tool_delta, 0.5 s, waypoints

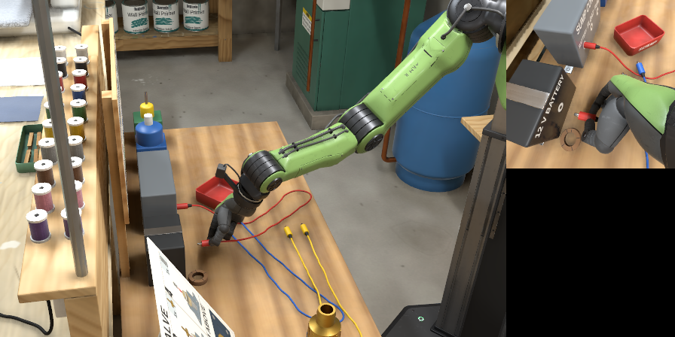R -73 901 1100, -40 75 -52, -18 49 85, 2, tips 18 34 107, 19 56 108, 6 45 62, -10 43 55. Base. Camera 949, 1 53 85, 100 -2 0

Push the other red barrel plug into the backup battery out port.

R506505508499502504498t501511494i502489494m500500500r500499501 B500500500
